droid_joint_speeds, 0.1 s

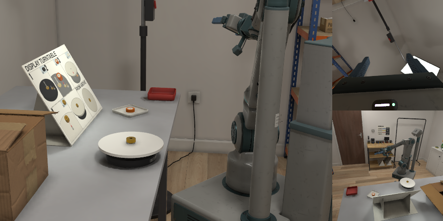R joints 41 -21 -10 134 -66 -31 -100, 403 -273 369, 93 -36 -12, 38 83 42, 94. Torso joints 330. Base. Camera -662 1036 580, 69 -66 -30, -69 -73 2

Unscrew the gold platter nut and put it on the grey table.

[-0.37, 0.18, 0.35, -0.08, 0.65, 0.77, 1.16, 0.25, 0.000, 0.000, 0.000, 0.00]
